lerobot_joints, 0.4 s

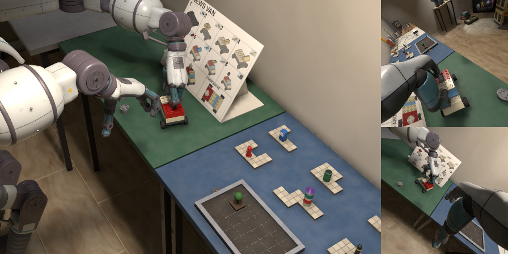R joints 105 140 -57 138 112 -53 4, 341 -531 246, 0 0 -100, 100 0 0, 119, tips 21 -14 152, 30 130 154, 6 130 155. L joints 123 -7 -87 71 112 -69 -38, 612 -377 75, -9 10 -99, 40 92 6, 14, tips 24 -33 134, 26 -79 135, 8 -56 79. Torso joints 283. Camera -180 -1359 1103, 49 55 -67, 75 -66 2
{"right_j1.pos": 104.6, "right_j2.pos": 139.8, "right_j3.pos": -57.2, "right_j4.pos": 138.2, "right_j5.pos": 112.1, "right_j6.pos": -52.8, "right_j7.pos": 3.8, "right_grip.pos": 100, "right_thumb_x.pos": 21.3, "right_thumb_y.pos": -13.6, "right_thumb_z.pos": 151.9, "right_index_x.pos": 29.9, "right_index_y.pos": 129.6, "right_index_z.pos": 153.6, "right_middle_x.pos": 5.7, "right_middle_y.pos": 130.3, "right_middle_z.pos": 154.5, "left_j1.pos": 122.7, "left_j2.pos": -6.6, "left_j3.pos": -86.9, "left_j4.pos": 71.1, "left_j5.pos": 111.6, "left_j6.pos": -69.0, "left_j7.pos": -37.6, "left_grip.pos": 11, "left_thumb_x.pos": 24.0, "left_thumb_y.pos": -33.4, "left_thumb_z.pos": 133.8, "left_index_x.pos": 26.0, "left_index_y.pos": -79.4, "left_index_z.pos": 135.3, "left_middle_x.pos": 8.4, "left_middle_y.pos": -55.6, "left_middle_z.pos": 78.6, "t1.pos": 283.1}

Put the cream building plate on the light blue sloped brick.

{"right_j1.pos": 104.6, "right_j2.pos": 139.8, "right_j3.pos": -57.2, "right_j4.pos": 138.2, "right_j5.pos": 112.1, "right_j6.pos": -52.8, "right_j7.pos": 3.9, "right_grip.pos": 100, "right_thumb_x.pos": 21.2, "right_thumb_y.pos": -13.5, "right_thumb_z.pos": 151.9, "right_index_x.pos": 30.0, "right_index_y.pos": 129.5, "right_index_z.pos": 153.6, "right_middle_x.pos": 5.7, "right_middle_y.pos": 130.2, "right_middle_z.pos": 154.5, "left_j1.pos": 123.2, "left_j2.pos": -6.6, "left_j3.pos": -87.7, "left_j4.pos": 71.2, "left_j5.pos": 112.5, "left_j6.pos": -68.5, "left_j7.pos": -37.8, "left_grip.pos": 12, "left_thumb_x.pos": 23.9, "left_thumb_y.pos": -32.4, "left_thumb_z.pos": 133.8, "left_index_x.pos": 26.0, "left_index_y.pos": -80.3, "left_index_z.pos": 135.3, "left_middle_x.pos": 8.4, "left_middle_y.pos": -55.7, "left_middle_z.pos": 78.5, "t1.pos": 283.1}
